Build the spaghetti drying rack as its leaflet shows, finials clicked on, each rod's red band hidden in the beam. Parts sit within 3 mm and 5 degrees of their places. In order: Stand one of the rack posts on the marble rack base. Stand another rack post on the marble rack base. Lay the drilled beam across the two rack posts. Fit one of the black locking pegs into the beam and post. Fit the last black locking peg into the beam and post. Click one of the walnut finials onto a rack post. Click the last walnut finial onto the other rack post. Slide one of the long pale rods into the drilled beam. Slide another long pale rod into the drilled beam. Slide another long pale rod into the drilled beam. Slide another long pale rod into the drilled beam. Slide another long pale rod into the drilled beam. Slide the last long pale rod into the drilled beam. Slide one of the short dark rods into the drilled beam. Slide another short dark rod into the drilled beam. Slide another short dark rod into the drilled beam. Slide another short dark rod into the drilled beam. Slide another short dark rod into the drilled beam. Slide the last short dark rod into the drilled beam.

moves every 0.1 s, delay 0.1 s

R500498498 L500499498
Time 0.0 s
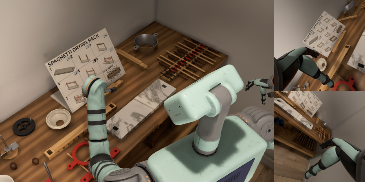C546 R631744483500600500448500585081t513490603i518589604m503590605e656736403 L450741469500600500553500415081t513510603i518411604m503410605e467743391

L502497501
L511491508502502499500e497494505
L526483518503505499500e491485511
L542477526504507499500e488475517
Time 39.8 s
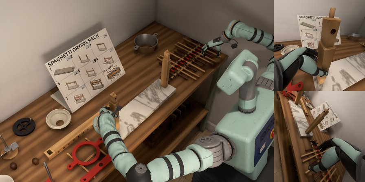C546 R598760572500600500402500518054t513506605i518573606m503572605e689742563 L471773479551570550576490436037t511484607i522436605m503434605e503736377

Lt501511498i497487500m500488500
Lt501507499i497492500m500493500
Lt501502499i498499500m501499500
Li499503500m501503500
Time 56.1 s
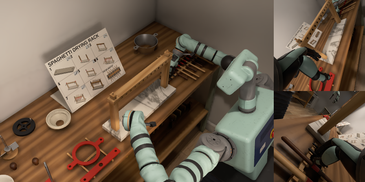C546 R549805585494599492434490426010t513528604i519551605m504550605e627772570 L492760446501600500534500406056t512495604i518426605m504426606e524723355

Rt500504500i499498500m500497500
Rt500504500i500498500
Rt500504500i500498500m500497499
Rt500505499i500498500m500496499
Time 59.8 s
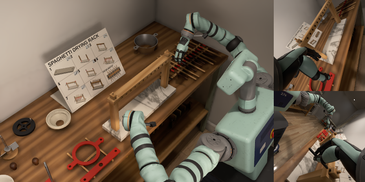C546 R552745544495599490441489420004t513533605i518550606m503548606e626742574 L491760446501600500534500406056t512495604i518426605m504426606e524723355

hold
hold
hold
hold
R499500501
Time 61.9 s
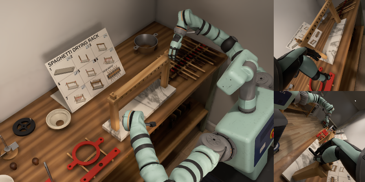C546 R545745550497599489442490419004t513533605i518550606m503548606e619741572 L491760446501600500534500406056t512495604i518426605m504426606e524723355

hold
Rt499503498m501498499
Rt500502499i500499499m500499499
Rt500501500i500501500m499500500
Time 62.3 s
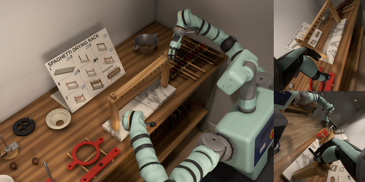C546 R545745551497599490442490419005t512532605i518550606m503549606e619741572 L491760446501600500534500406056t512495604i518426605m504426606e524723355

Rt500499500m500501500
Rt500499500i500502500m500502500
Rt500498500i500502500m500502500
Rt500497500i500504500m500503500
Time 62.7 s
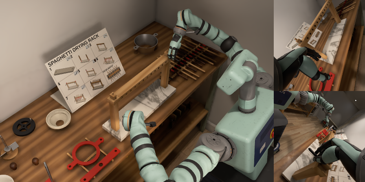C546 R545745551497599490442490419008t513531605i518552606m503550606e619741572 L491760446501600500534500406056t512495604i518426605m504426606e524723355

Rt500492500i500507500m500507500
Ri500504499m501505499
Ri500501499
Rm500500499
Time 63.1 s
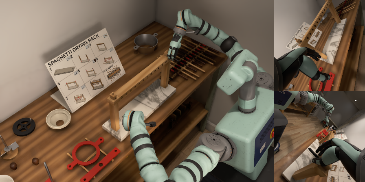C546 R545745551497599490442490419020t512524605i518557605m503556606e619741572 L491760446501600500534500406056t512495604i518426605m504426606e524723355

hold
hold
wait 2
R506499496500501501500
R512499490500503502500i499499500
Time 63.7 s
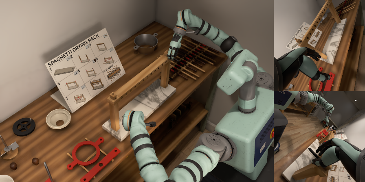C546 R545745550497599490442490419021t512523605i518556605m503556605e621741572 L491760446501600500534500406056t512495604i518426605m504426606e524723355

R517500485501504502500
R520500483501504502500
R520500485501504501500
R518501490500504501500
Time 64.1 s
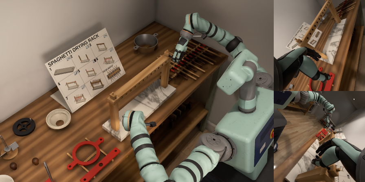C546 R553746543493599492437490423020t512523605i517555605m503556605e629743575 L492760446501600500534500406056t512495604i518426605m504426606e524723355

R515502497
R512501503
R508500505
R504500503
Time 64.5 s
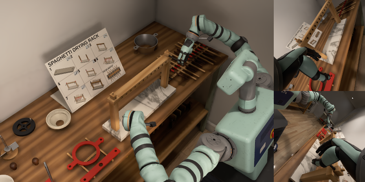C546 R558747544492599492436489424020t512523605i517555605m503556605e635744576 L492760446501600500534500406056t512495604i518426605m504426606e524723355

hold
hold
hold
R499498499501500500500
R496497499
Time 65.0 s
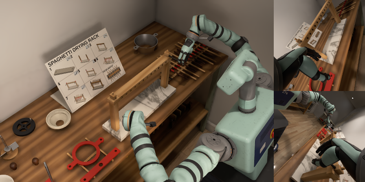C546 R558747544493599492436489424020t512523605i517555605m503556605e635744576 L492760446501600500534500406056t512495604i518426605m504426606e524723355

R496497501
R497497502
R498497503500500500500
R498497504
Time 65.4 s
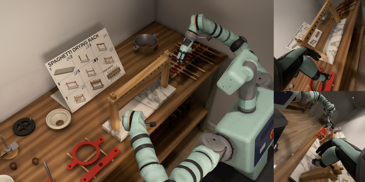C546 R556746545493599492436490424020t512523605i517555605m503556605e633743576 L491760446501600500534500406056t512495604i518426605m504426606e524723355

R498498504
R498498503
R497498504
R497498504
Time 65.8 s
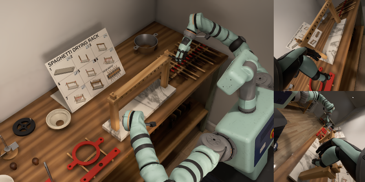C546 R554746546493599492436490424020t512523605i517555605m503556605e631743575 L492760446501600500534500406056t512495604i518426605m504426606e524723355

R497498503m501499500
R497499503
R498499503
R498498504m500499500
